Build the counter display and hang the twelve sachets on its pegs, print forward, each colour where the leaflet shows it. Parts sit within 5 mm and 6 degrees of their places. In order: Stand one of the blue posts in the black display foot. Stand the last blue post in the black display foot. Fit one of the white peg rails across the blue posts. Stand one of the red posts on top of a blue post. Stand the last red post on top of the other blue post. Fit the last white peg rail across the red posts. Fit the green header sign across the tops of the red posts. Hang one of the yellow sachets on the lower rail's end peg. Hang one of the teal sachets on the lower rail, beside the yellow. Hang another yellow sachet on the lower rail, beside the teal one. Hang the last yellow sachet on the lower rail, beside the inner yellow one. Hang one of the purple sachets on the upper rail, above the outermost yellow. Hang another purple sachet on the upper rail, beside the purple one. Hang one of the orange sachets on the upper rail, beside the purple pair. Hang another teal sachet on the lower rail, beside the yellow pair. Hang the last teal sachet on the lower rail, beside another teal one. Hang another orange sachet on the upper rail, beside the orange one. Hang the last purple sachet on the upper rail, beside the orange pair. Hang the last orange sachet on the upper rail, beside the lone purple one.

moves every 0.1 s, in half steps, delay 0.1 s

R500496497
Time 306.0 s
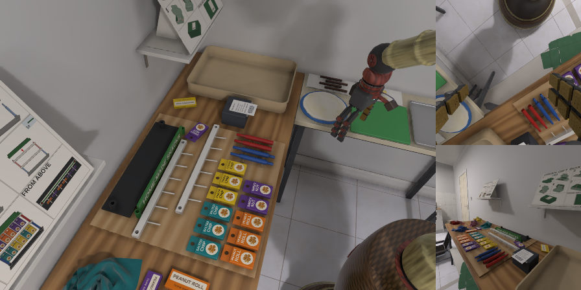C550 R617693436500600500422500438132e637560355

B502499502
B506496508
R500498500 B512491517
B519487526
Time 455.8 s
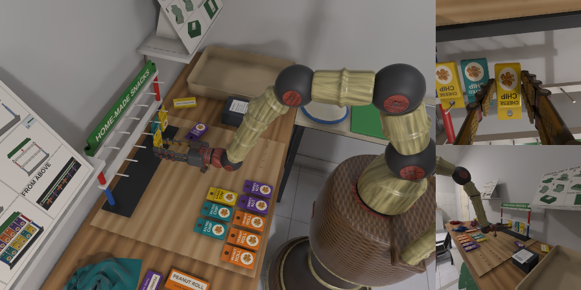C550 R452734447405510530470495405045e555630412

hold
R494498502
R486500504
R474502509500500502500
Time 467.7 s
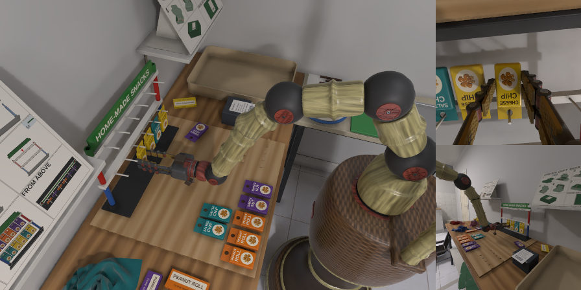C550 R438736434405508529470495405045e548636403

hold
hold
R502498502500500500513
hold
hold
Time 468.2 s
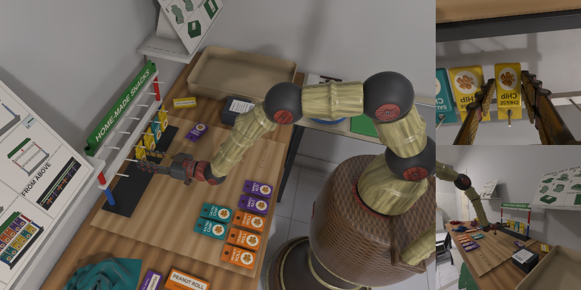C550 R437736435405508529470495405045e548636403

hold
hold
hold
hold
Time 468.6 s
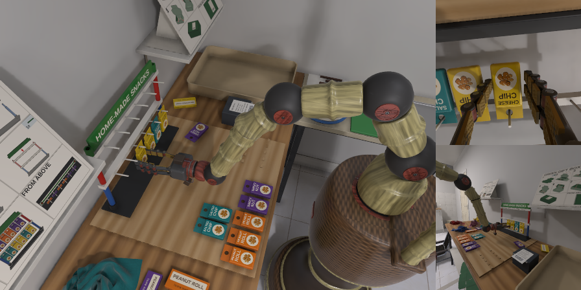C550 R437736435405508529470495405058e548636403

R504502500498500496500
R506508500498500492500
R508518500496500484500
R514526498493500478500
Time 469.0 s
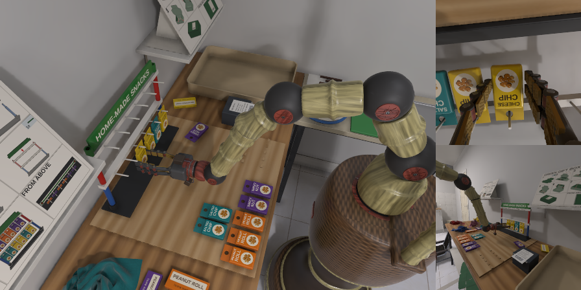C550 R438738434405512529470496405059e548634403

R524526495491502472500
R538518491489502470500
R550494487489500468500
R564480488493496464500
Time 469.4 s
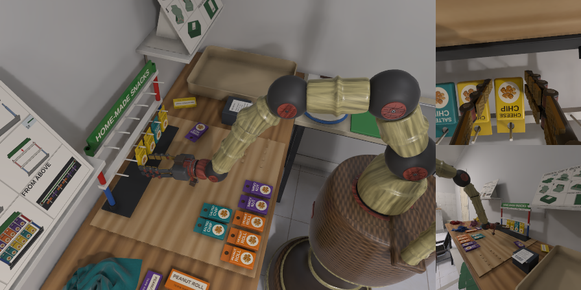C550 R443743433409531529468496405059e552624402

R570474508505492458500
R577482532517484453500
R580488554527478449500
R582492568532474445500
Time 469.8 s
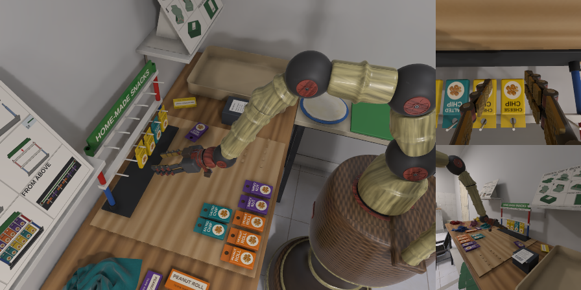C550 R457740435420554525476509403059e561607405

R582494574534472443500
R578494574530468443500
R570498576524466447500
R558498580521466449500
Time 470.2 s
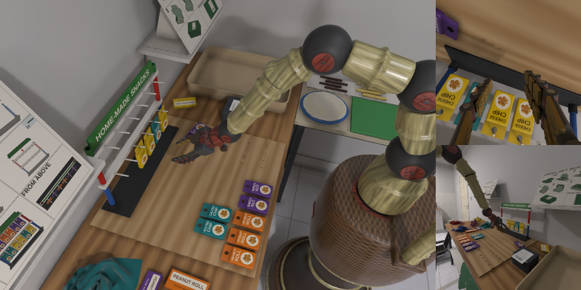C550 R473739449440576525505534406059e568597411

R553504587519464449500
R547502593514460448500e489506550
R547506601506456448500e488524562
R541504605501452452500
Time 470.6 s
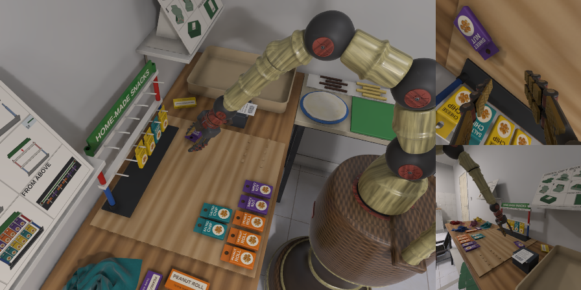C550 R483740466463590521542537417059e567597420

R535506597497454456500
R529506587495458462500
R520506573493464470500
R516504558493470478500
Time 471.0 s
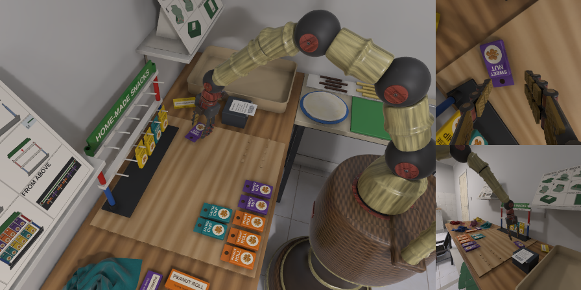C550 R489742485485598510573518434058e564605433

R511502540496480486500
R509498524498488492500
R504496512500494496500
hold
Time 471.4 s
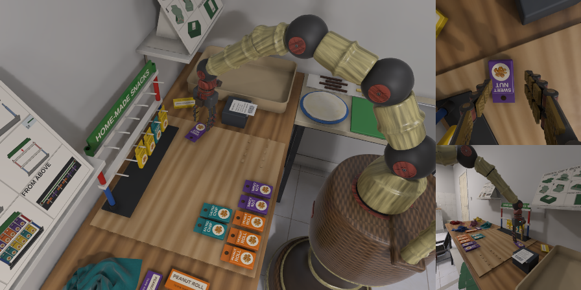C550 R491743493493600505582508444059e562610438

hold
R500496498500500500500
R502496498
hold
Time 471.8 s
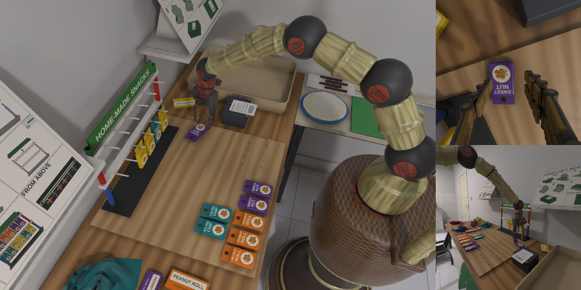C550 R491743493494600505583508444059e562610438

hold
hold
R500496496
R500496494
hold
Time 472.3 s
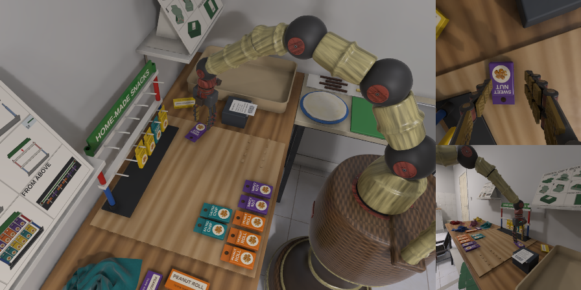C550 R491743493494600505583508444059e562610438

hold
hold
R498504500
R492514502
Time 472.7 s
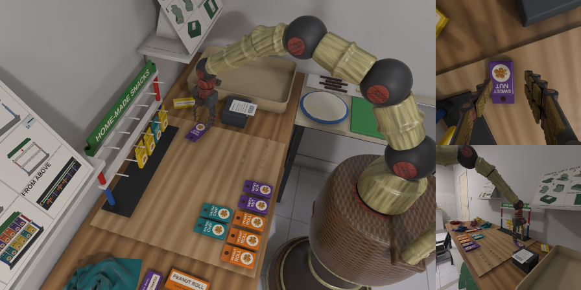C550 R490743493494600505583508444059e562610438

R482530505
R478540507
R482544505
R492540502
